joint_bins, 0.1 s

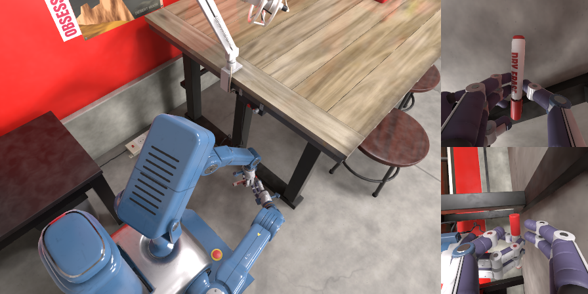R joints 92 -9 65 117 -67 23, 659 58 138, 41 90 -17, -6 -16 -99, 32, tips 0 -26 145, 12 24 146, -12 24 146. L joints 112 -15 63 7 -48 -107, 631 97 132, 0 1 -100, 45 89 0, 11, tips 0 18 145, 12 -10 146, -12 -9 147. Torso joints 14. Camera -26 -311 1491, 43 40 -81, 71 -70 3

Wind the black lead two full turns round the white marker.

126 126 124 129 130 128 56 128 132 127 128 126 127 128 126 127 128 128 128 128 128 128 0 128 128 128 128 128 128 128 128 128 128
